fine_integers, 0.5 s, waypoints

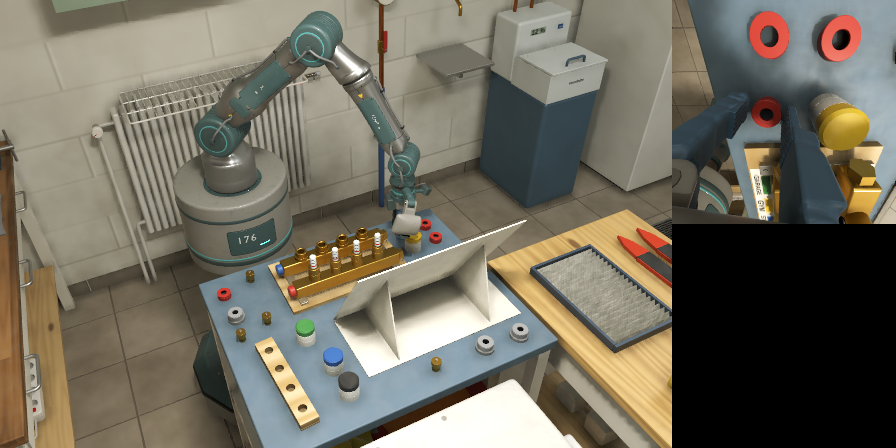R 386 377 876, 0 -1 -100, 95 -32 0, 44. Base. Camera 1512 -313 1973, -72 31 -63, 43 90 -5
38621,37676,87583,25512,18226,-60,4365,0,0,0

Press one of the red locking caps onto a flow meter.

38321,37801,87270,25513,18228,-25,2365,5,-7,-1
